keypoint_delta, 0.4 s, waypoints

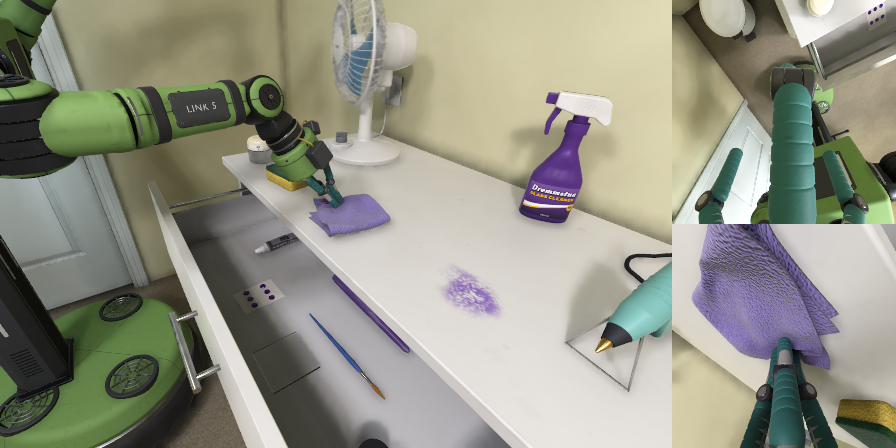R 4 291 567, 54 82 19, -78 57 -27, 4. L -350 -46 890, 0 100 0, 56 0 -83, 102. Camera 515, 1 52 85, 100 -3 0

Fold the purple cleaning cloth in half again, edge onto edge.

R498490499495505498502499501 L501500500500501500500500500
